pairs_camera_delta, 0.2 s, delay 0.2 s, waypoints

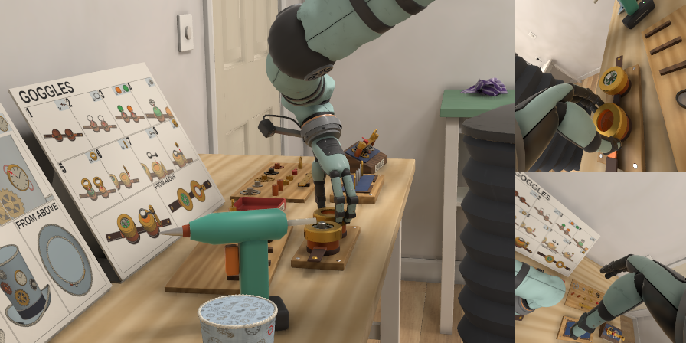R 127 -309 1202, 3 98 22, -81 -11 57, 81, tips 13 -10 103, 18 89 104, 3 90 105. L 115 63 1178, 2 98 22, -42 -19 89, 52, tips 11 -7 104, 20 -72 105, 5 -71 105. Camera 374, -3 -97 -22

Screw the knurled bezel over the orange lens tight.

R: position x=+0 y=+0 z=-1 rotation rx=+0.1 ry=+0.1 rz=-0.2 | L: position x=+0 y=+1 z=+0 rotation rx=-0.4 ry=-26.0 rz=-6.0 grip=+4 thumb thumb_x=+1 thumb_y=+3 thumb_z=+0 index index_x=+0 index_y=-2 index_z=+0 middle middle_x=+0 middle_y=-3 middle_z=+0
